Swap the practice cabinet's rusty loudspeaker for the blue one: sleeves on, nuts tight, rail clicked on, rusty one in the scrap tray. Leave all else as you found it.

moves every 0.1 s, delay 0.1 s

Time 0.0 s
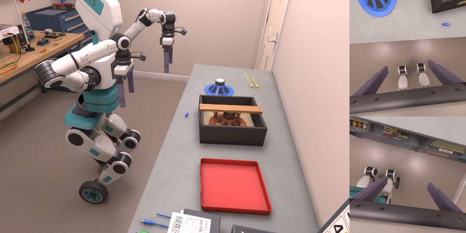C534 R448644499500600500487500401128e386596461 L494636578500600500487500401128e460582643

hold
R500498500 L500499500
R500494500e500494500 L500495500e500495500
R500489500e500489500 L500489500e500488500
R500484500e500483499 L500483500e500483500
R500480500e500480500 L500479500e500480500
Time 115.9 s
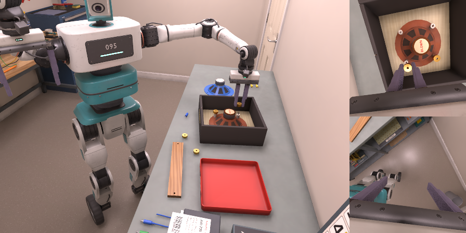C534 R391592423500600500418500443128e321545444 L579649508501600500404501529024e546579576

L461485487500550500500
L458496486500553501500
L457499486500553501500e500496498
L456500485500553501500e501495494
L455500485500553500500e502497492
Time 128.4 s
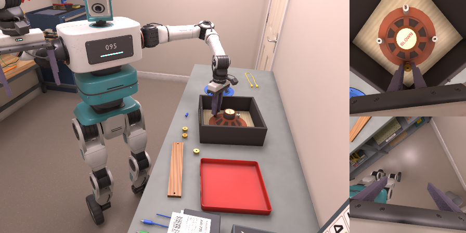C534 R391593423500600500418500443128e321545444 L556669512500600500450500414024e543585584

L500500500500440500500e500498500
Re500502498 L500500500500440500500
L500500500500441500500e499499500
L500500500500441500500
L500500500500440500500
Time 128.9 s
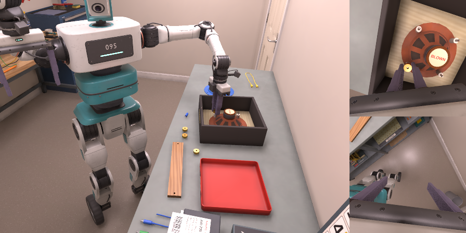C534 R391592423500600500418500443128e321545444 L556669512500600500564500423024e543585584

L500500500500440500500
L500500500500440500500
Re500500501 L500500500500440500500e500497500
L500500500500441500500
L500500500500441500500
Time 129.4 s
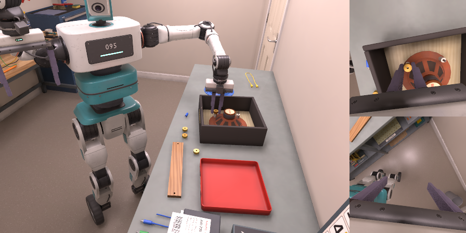C534 R391593423500600500418500443128e321545444 L556669512500600500597500525024e543585584

L500500500500440500500
L500500500500440500500
L500500500500441500500
L500500500500441500500
Re501500500 L500500500500440500500e500497500
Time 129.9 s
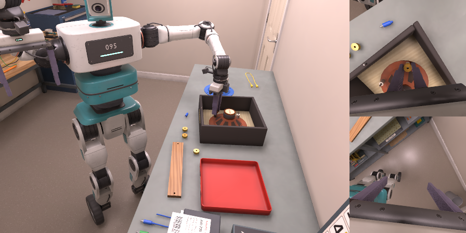C534 R391593423500600500418500443128e321545444 L556669512500600500531500595024e543586584

L500500500500440500500
L500500500500440500500
L500500500500440500500
L500500500500443500500
L500500500500454500500
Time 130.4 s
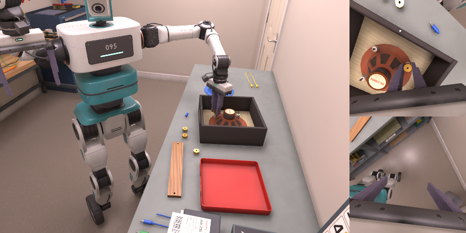C534 R391593423500600500418500443128e321545444 L556669512500600500428500569024e543585584

L500500500500468500510
hold
L500500500500503500500
L500500500500528500500
L500500500500549500500e499498499
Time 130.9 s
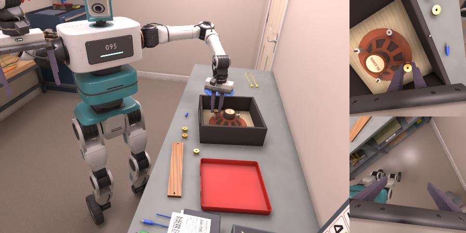C534 R391593423500600500418500443128e321545444 L556669512500600500411500545034e543586584

L500500500500558500500
L500500500500559500500
L500501500500559500500
L500500499500560500500
Re500500501 L500500500500560500500e500497500
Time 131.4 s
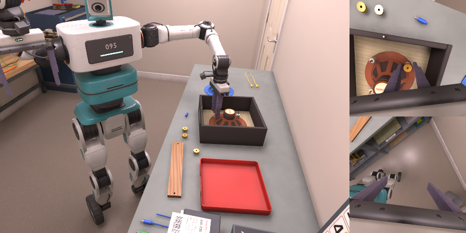C534 R391593423500600500418500443128e321545444 L556669512500600500498500600034e543586584

L500500500500560500500
L500499499499559500500
L500500500500559500500
L500500501500560500500
L500500500500560500500
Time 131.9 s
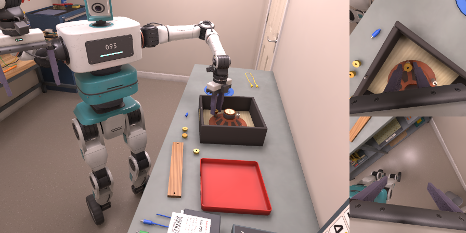C534 R391593423500600500418500443128e321545444 L556669512500600500589500545034e543585584

L500500500500559500500
Re501500500 L500500500500559500500e500497500
L500500500500560500500
L500500500500560500500
L500500501500559500500
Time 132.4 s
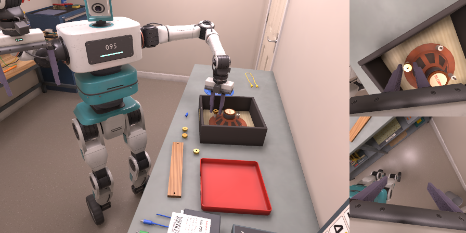C534 R391593423500600500418500443128e321545444 L556669512500600500572500431034e543585584

L501500500500559500500
L500500500500560500500
L500500500500560500500e499498499
L500500500500559500500
L500500500500558500500
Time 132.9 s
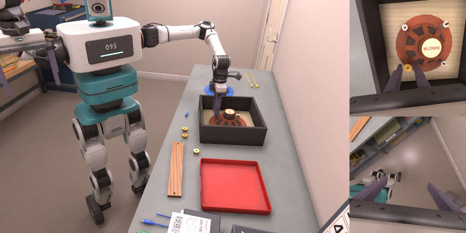C534 R391592423500600500418500443128e321545444 L556669512500600500469500405034e543585584

L500500500500552500500
L500500500500543500479
L500500500500528499500
L500500500500514499500
hold
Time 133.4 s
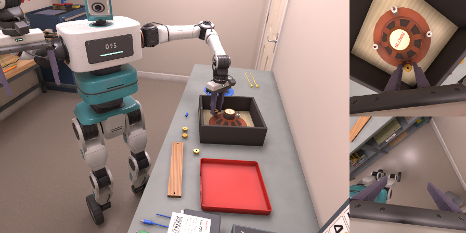C534 R391593423500600500418500443128e321545444 L556669512500600500418500443034e543585584

hold
hold
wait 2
L500500500500489500500
L500500500500475500500
Re500500501 L500500500500459501500e501497498
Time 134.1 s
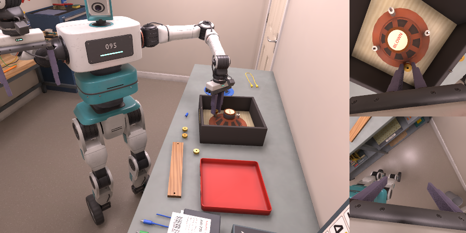C534 R391593423500600500418500443128e321545444 L556669512500600500424500435025e543585584

L500500500500447501500
L500500500500442500500
L500500500500441500500
L500500500500440500500
L500500500500440500500
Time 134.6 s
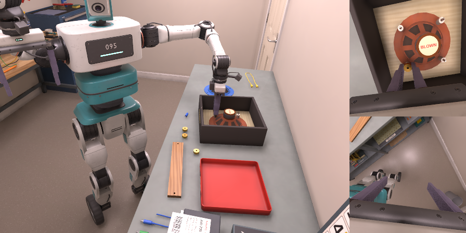C534 R391593423500600500418500443128e321545444 L556669512500600500514500401025e543585584

L500500500500440500500
Re500500501 L500500500500441500500e500497500
Re500503498 L500500500500441500500
L500500500500440500500
L500500500500440500500
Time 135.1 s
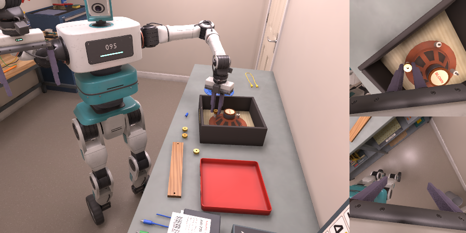C534 R391592423500600500418500443128e321545444 L556669512500600500595500469025e543585584

L500500500500440500500
L500500500500441500500
L500500500500441500500
L500500500500440500500
Re500500500 L500500500500440500500e500497500
